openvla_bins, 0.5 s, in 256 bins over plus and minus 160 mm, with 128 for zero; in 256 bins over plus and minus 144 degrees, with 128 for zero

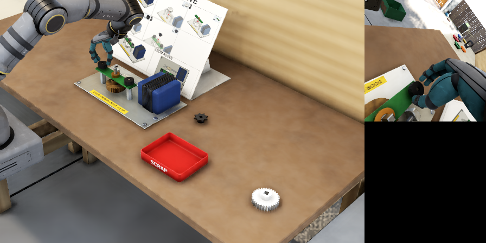R -252 -193 1918, -2 81 58, -87 -30 39, 30, tips 12 17 104, 20 60 106, 5 60 105. Base. Camera 1058, 2 -81 -58

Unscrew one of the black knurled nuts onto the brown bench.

128 129 127 126 171 160 109 129 129 128 128 128 128 128 128 128 128 128 128
